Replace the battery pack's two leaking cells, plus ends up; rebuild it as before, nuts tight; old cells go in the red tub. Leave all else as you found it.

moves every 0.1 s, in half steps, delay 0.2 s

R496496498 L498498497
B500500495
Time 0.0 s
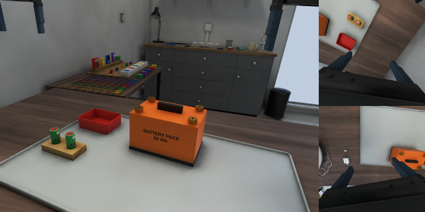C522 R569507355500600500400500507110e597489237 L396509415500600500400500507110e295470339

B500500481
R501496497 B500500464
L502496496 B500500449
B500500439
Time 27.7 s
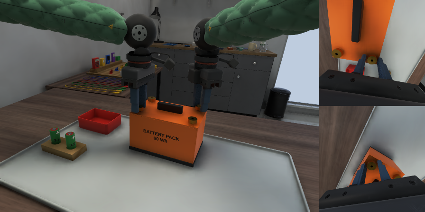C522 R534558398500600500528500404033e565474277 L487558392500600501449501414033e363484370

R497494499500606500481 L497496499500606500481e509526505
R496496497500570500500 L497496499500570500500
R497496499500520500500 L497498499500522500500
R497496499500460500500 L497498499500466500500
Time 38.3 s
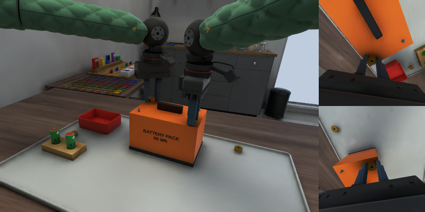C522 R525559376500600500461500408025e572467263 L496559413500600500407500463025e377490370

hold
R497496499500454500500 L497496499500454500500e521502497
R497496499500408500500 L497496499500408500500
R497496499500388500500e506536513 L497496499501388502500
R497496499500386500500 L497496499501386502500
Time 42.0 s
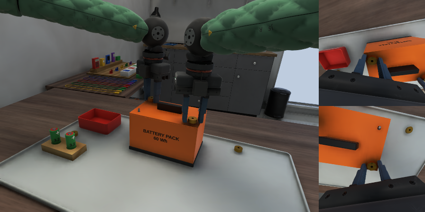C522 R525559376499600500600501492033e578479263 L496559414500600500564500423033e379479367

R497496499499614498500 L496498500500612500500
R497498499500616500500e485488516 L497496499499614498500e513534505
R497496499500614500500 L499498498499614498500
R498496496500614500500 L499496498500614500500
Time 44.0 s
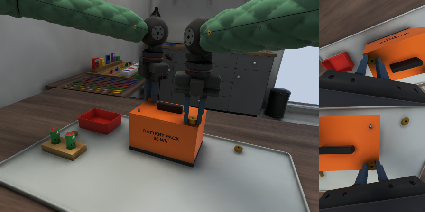C522 R525559376500600499600500492024e577479263 L496559413500600500564500423024e379480367

R497496499500388500500 L499496498500388500500
R497496499500386500500 L497496499500388500500e529490491
R496496500500386500500e498526514 L497496499501388502500
R496496500500386500500 L497496499501384502500
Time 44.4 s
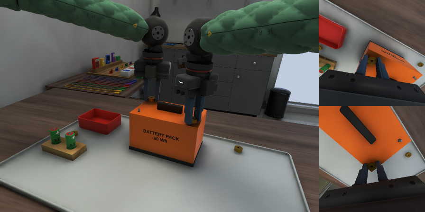C522 R525559376500600500580500560024e579483263 L496559413500600500599500486024e380475365

R496496500500388500500e499526512 L497496499500386500500
R497496499500386500500 L497496499500386500500
R497496499500384500500e499526512 L497496499500386500500
R496496497500392500510 L497496499500394500510
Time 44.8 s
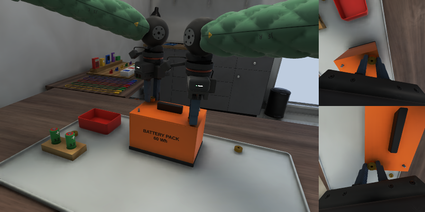C522 R525559376500600500510500600024e579486263 L496559413500600500577500563024e383469363

R496496497500430500509 L497496499500430500509
R496496497500472500500 L497496499501472502500
hold
hold
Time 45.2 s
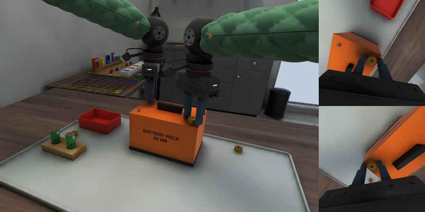C522 R525559376500600500442500581034e580490263 L496559413500600499517501598034e386464360

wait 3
R497496499
hold
hold
R497496499500546500500e491498513 L497496499500546500500
R497496499500592500500 L497496499499592498500e503542516
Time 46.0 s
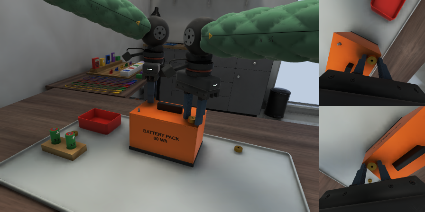C522 R525559376500600500440500580033e580490263 L496559413499600500515500599033e386463360

R497496499500612500500 L496498500499612498500
R497496499500614500500 L497498499500612500500
R499498498500614500500e489494514 L498498496500612500500
R499496498500616500500 L499496498500616500500
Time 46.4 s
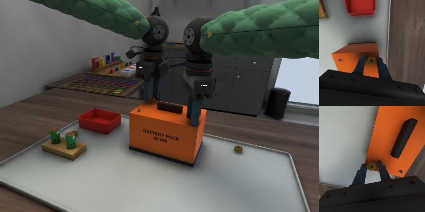C522 R525559376500600500498500600033e580487263 L496559414500600500570500571033e384467362

R497494499500614500500 L496498497499616498500
R496496497500614500500e489492514 L497496499499614498500
R497496499500616500500 L497498499500614500500
R497496499500612500500e487490515 L497496499502612499500e509538509
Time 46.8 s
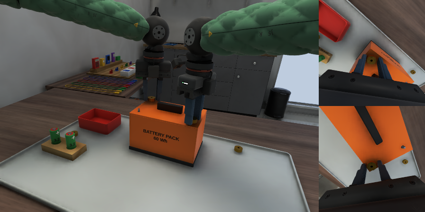C522 R525559376500600500573500568033e579484263 L496559413500600499600500495033e381474365

R497498499500614500500 L496498497500614500500
R496496497500612500500 L497496499500612500500
R497496499500614500500e485488516 L499496498499614498500e512538507
R497496499499612498500 L497498499499612498500
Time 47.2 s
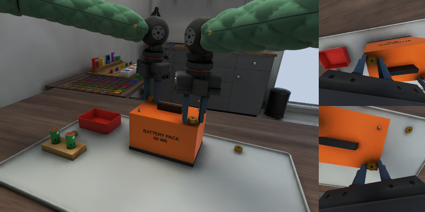C522 R525559376499600500600500491033e578480263 L496559413499600500563500423033e379479367

R497496499499614498500 L496496497500614500500
R497498499500612500500e485488516 L497496499500612500500
R497496499502614499500 L499498498500614500500
R497496499500616500500 L497498499500616500500
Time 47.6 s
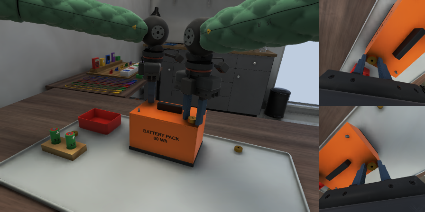C522 R525559376500600500561500421033e576475263 L496559413500600500486500401033e378484368

R497496499500614500500e482484518 L496496497500614500500e515530504
R499494498500606500481 L497498499500606500481
R496496497500570500500 L499496498500570500500
R497496499500522500500 L497498499500522500500
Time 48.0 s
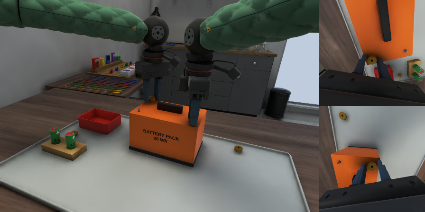C522 R525559376500600500483500402033e573469263 L496559413500600500418500443033e377488369

R499498498499460498500 L497496499500460500500
R499498498499412498500 L497496499500412500500e522498496
R499498498500392500500 L497496499500392500500
R499498498500388500500e505536515 L497496499500388500500
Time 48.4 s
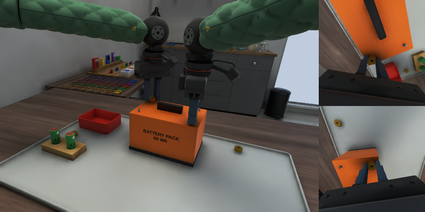C522 R525559376500600500483500401023e573468263 L496559413500600500418500443023e377489369

R499498498500384500500 L497496499500384500500
R497498499500386500500 L497496499500386500500
R497496499500386500500e502536514 L497496499500386500500e522494494
R498496501500386500500 L497496499500386500500
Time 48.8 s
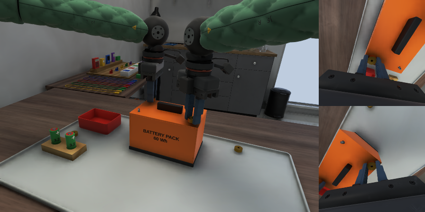C522 R525559376500600500560500420023e575473263 L496559413500600500486500401023e378485369

R498496501500384500500 L497496499500384500500
R498496501502386499500e502530513 L497496499501386502500
R498496501502384499500 L497496499501386502500
R497496499502384499500 L499496498502386499500e527488492
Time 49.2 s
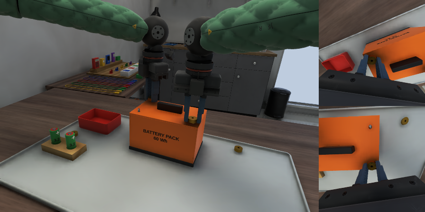C522 R525559376500600500598500481023e577479263 L496559413500600499555499417023e379481367

R497496499500386500500 L499496498502386499500
R497496499500386500500e498526514 L497496499501384502500
R496496500500388500500 L497496499501388502500
R496496500500388500500 L497496499501388502500
